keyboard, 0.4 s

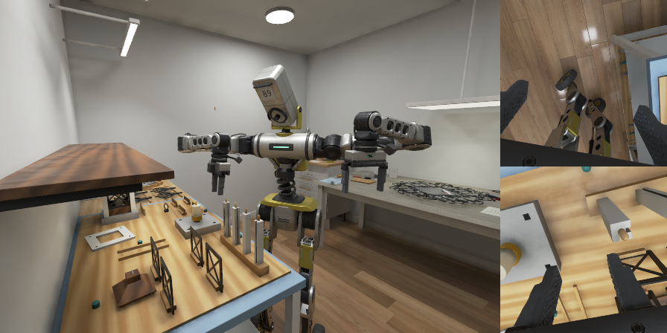R -139 256 912, -9 99 -6, 55 0 -84, 48. L 358 195 702, 0 100 0, -99 0 -13, 110. Base. Camera 486, 0 17 99, 100 1 0

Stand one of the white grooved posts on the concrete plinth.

R> d62 r12 s72 i3 l4
